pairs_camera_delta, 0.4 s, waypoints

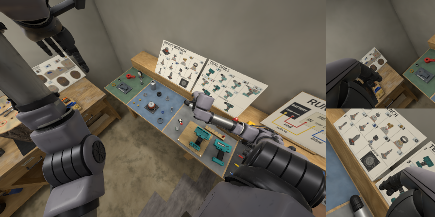R 216 -43 771, 0 44 90, 18 -88 43, 96, tips 15 -12 123, 26 105 124, 5 106 125, -11 40 66, -27 38 59. L -273 -159 348, 0 49 87, 67 65 -36, 96, tips 15 12 123, 26 -105 124, 5 -106 125, -16 -106 122, -40 -102 103. Base. Head -42 61. Camera 1725, 0 -49 -87

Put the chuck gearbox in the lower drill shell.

R: position x=+7 y=+12 z=-1 rotation rx=-3.2 ry=+2.0 rz=+3.8 thumb thumb_x=+0 thumb_y=+0 thumb_z=+0 index index_x=+0 index_y=+0 index_z=+0 middle middle_x=+0 middle_y=+0 middle_z=+0 ring ring_x=+0 ring_y=+0 ring_z=+0 little little_x=+0 little_y=+0 little_z=+0 | L: position x=+0 y=+0 z=+0 | base forward=+0 left=+0 turn_left=+0.0
